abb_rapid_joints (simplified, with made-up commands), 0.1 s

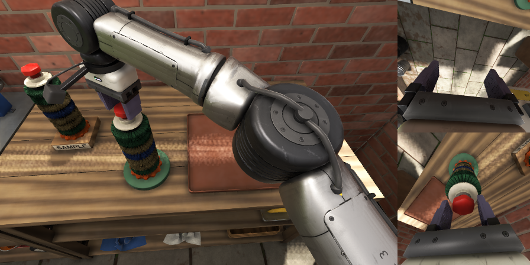R joints 105 -14 -86 44 101 -101 92, 573 144 280, 0 0 -100, 55 84 0, 53. L joints 137 78 -100 120 118 -116 48, 330 400 346, 0 0 -100, 0 -100 0, 94. Torso joints 231. Camera 237 -5 577, 64 -4 -77, -6 -100 0
T_ROB_R: MoveAbsJ [105.5,-13.9,-86.3,43.6,100.7,-100.6,92.2], v10, fine, tool0;
T_ROB_R: g_MoveTo 53.4;
T_ROB_L: MoveAbsJ [137.4,78.0,-100.2,120.2,118.4,-115.6,47.9], v10, fine, tool0;
T_ROB_L: g_MoveTo 94.0;
Set_torso [231.5];

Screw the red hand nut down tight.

T_ROB_R: MoveAbsJ [105.4,-13.9,-86.3,43.6,100.7,-100.7,60.7], v10, fine, tool0;
T_ROB_L: MoveAbsJ [137.4,78.1,-100.2,120.3,118.4,-115.6,47.9], v10, fine, tool0;
Set_torso [232.3];
